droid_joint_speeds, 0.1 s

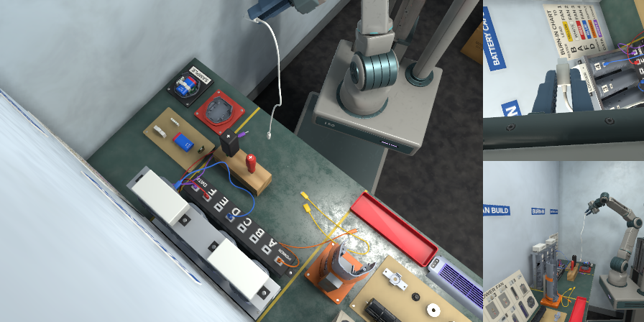R joints -33 -36 -25 93 -63 86 -46, 297 -259 671, 46 -69 -56, -40 40 -83, 15. Torso joints 464. Camera 804 -52 1351, -30 -17 -94, -37 93 -5

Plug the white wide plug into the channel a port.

[-0.21, -0.30, 0.18, 0.25, 0.03, 0.05, 0.29, 1.00, 0.001]
